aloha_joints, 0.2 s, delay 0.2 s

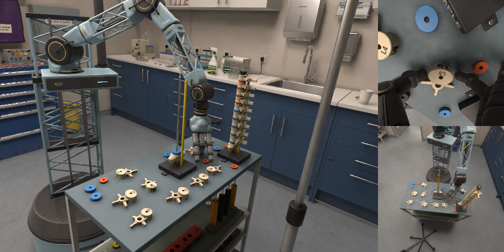R joints -51 58 -17 90 22 35 45, 629 470 17, 3 -1 -100, 94 -35 3, 58, tips 0 -42 165, 30 125 157, 0 40 168, -30 125 157. Torso joints 570. Camera 1521 -140 557, -79 49 -36, 50 86 6
[-0.898, 1.007, -0.289, 1.563, 0.380, 0.611, 0.788, 0.38, 0.000, -0.042, 0.165, 0.030, 0.125, 0.157, 0.000, 0.040, 0.168, -0.030, 0.125, 0.157, 0.570]

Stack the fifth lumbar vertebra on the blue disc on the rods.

[-0.897, 1.007, -0.288, 1.564, 0.380, 0.609, 0.787, 0.28, 0.000, -0.032, 0.158, 0.030, 0.124, 0.157, 0.000, 0.033, 0.160, -0.030, 0.125, 0.156, 0.571]
